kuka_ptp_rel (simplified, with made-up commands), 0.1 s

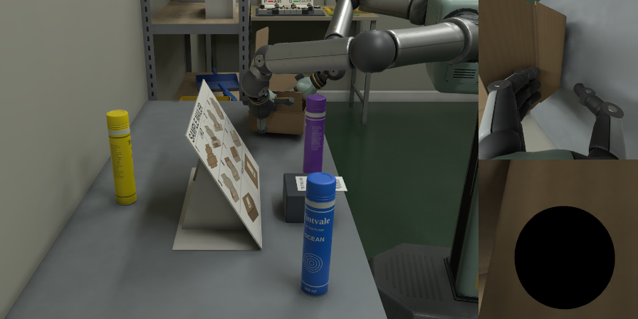R joints 98 29 -123 118 -59 -60 84, 603 -143 43, 80 -4 -60, 2 100 -4, 0, tips 0 -10 145, 23 8 146, 0 4 146, -23 1 144. L joints 94 49 -105 80 -48 44 43, 610 181 98, -2 -74 -68, 1 68 -74, 54, tips 0 35 145, 23 -37 147, 0 -36 147, -23 -36 147. Torso joints 653. Base. Camera 378 1672 624, 19 -89 -40, -98 -20 -1

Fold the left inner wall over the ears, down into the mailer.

R: PTP_REL {A1 -0.63, A2 -0.39, A3 0.45, A4 0.04, A5 -1.71, A6 -1.13, A7 1.74}
R: GRIP(0.1)
L: PTP_REL {A1 0.83, A2 -0.13, A3 -0.92, A4 -0.74, A5 -1.32, A6 0.29, A7 -0.92}
L: GRIP(51.7)
L: SET_index({index_x 0.0, index_y 1.0, index_z 0.0})
L: SET_middle({middle_x 0.0, middle_y 2.2, middle_z 0.8})
L: SET_ring({ring_x 0.0, ring_y 1.7, ring_z 0.0})
